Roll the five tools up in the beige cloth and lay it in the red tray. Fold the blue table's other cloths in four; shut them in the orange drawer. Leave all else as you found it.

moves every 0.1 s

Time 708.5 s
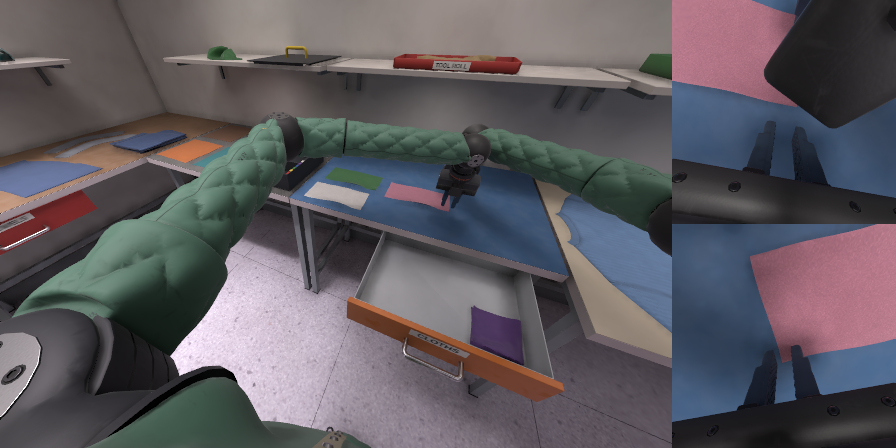C541 R612623436495600502409495542018e642554311 L597614407511597522590499457021e464548390

R498509499
R498506499
R499503500
hold
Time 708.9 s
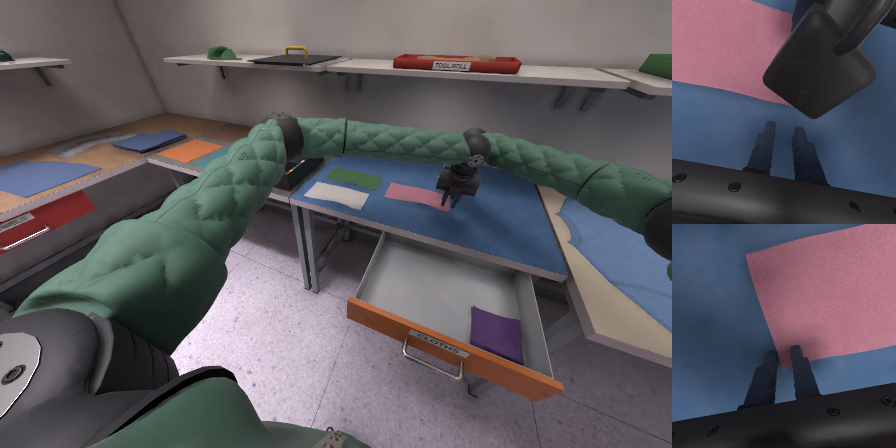C541 R611625437495600502409495542018e642556312 L597614408511597522590499457021e465549390

hold
hold
R499501499501500500497
R498501499
R498501500500500500496
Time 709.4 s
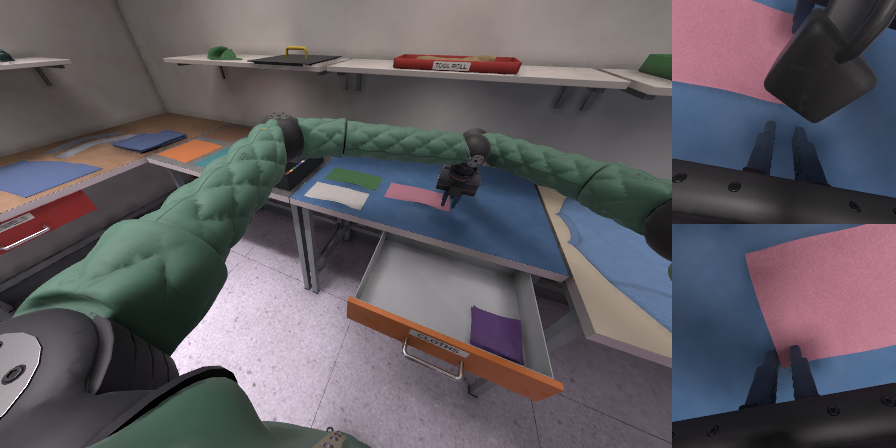C541 R611625437495600503409494542015e642556312 L597614408511597522590499457021e465549390

R498501500499500500496
hold
R498502500500500500497
R497501500
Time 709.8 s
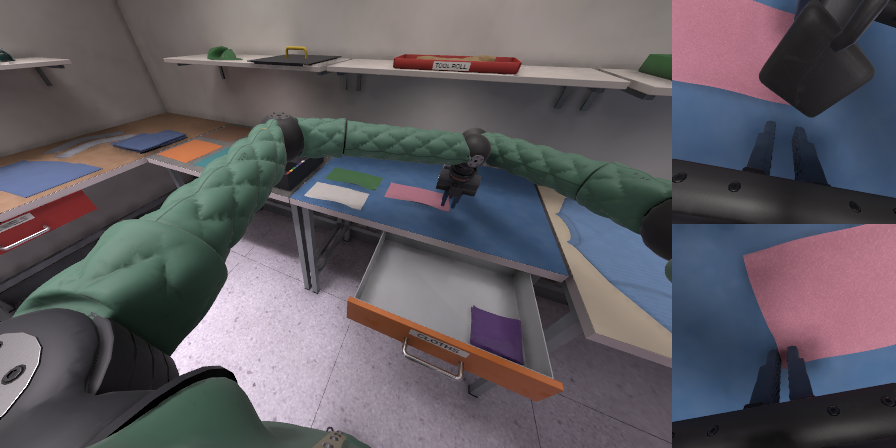C541 R611625437495600502409495542010e641556312 L597614408511597522590499457021e465549390

R496502500500500500497
hold
R497502499
R497502500
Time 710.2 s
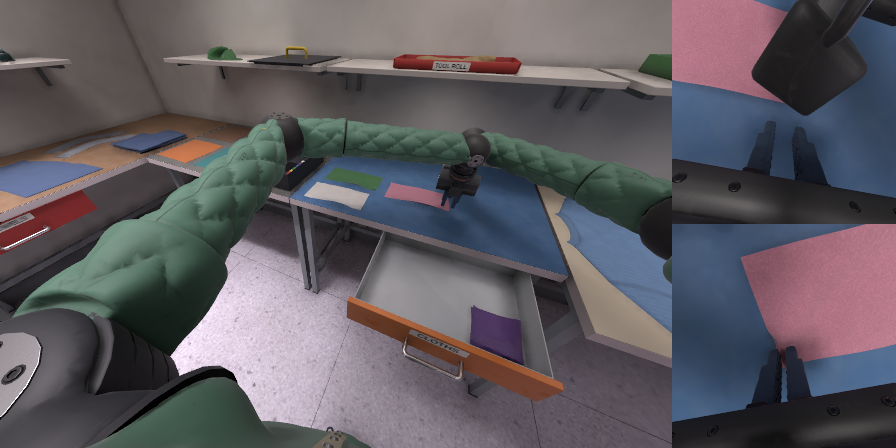C541 R611625437495600502409495542008e641556313 L597614408511597522590499457021e465549390

R496502500500500500497
hold
hold
R499500498501500501508
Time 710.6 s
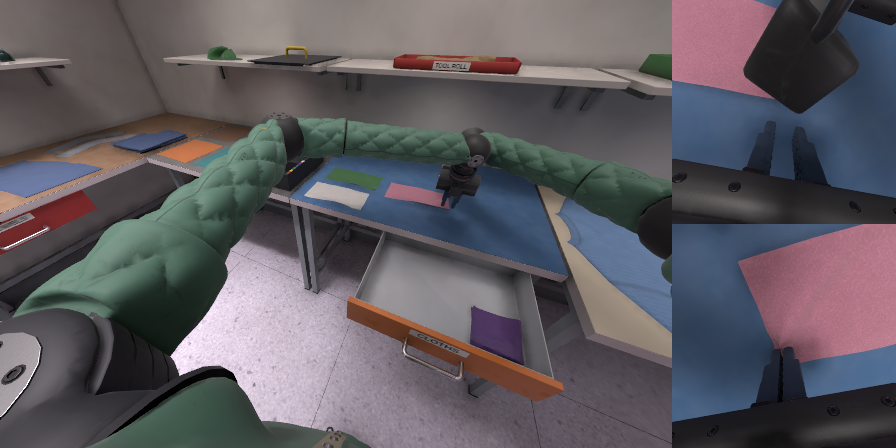C541 R610625438495600502409495542002e641556313 L597614408511597522590499457021e465549390

R500498498502500502518
R501497497502500503500
R502495497502500503500
R501495498501500502500
